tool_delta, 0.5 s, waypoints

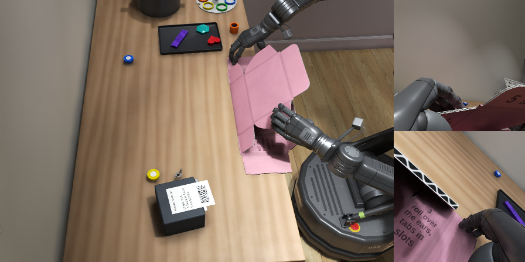R 191 1021 1153, -3 100 -1, -98 -3 -17, 96, tips 14 -9 123, 21 102 125, 4 103 125, -13 103 122, -28 101 104. L 266 917 811, -29 34 89, 82 57 5, 32, tips 15 -23 125, 21 -70 126, 4 -70 125, -13 -72 122, -28 -72 110. Base. Camera 1836, 0 78 63, 100 0 0

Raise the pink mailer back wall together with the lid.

R500496518503500501486t509504501i500500500m497498502r500500500l500500500 L496506502500500501499t500500500i500500500m500500501r501502500l500500499 B500500500
